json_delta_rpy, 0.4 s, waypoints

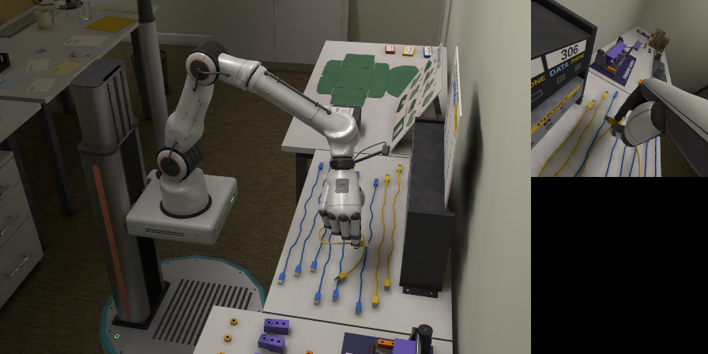R 634 -225 99, 16 1 -99, 1 -100 -1, 0, tips 22 52 175, 23 81 177, 10 65 89, -14 61 80, -31 60 72. Base. Camera 720 -1508 1144, -21 81 -55, 97 23 -3

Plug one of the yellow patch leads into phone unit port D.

{"arm": {"position": {"x": 7.8, "y": -7.2, "z": -3.9}, "rotation": {"roll": -0.3, "pitch": -0.7, "yaw": -0.9}, "thumb": {"thumb_x": 2.5, "thumb_y": 15.9, "thumb_z": -5.1}, "index": {"index_x": 2.3, "index_y": -15.2, "index_z": -5.3}, "middle": {"middle_x": -0.1, "middle_y": 0.0, "middle_z": -0.2}, "ring": {"ring_x": -0.2, "ring_y": 0.3, "ring_z": -0.5}, "little": {"little_x": 1.1, "little_y": -0.7, "little_z": 0.0}}}
